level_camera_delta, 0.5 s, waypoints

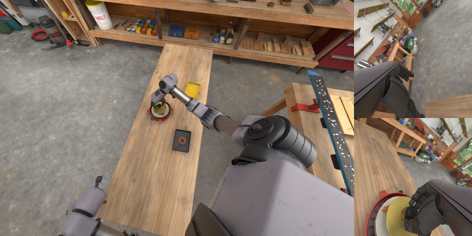R -126 737 434, 1 100 1, -92 1 -39, 30, tips 15 25 124, 23 71 125, 5 69 125, -11 40 65, -27 38 59. L -405 672 -144, -4 97 -23, 97 9 21, 96, tips 15 12 123, 26 -105 124, 5 -106 125, -16 -106 122, -40 -102 103. Base. Camera 831, 0 91 41, 100 0 0

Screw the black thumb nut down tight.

R500498501498414500492t500504500i500494500m500496500r500501500l500500501 L499500500t500500500 B500500500
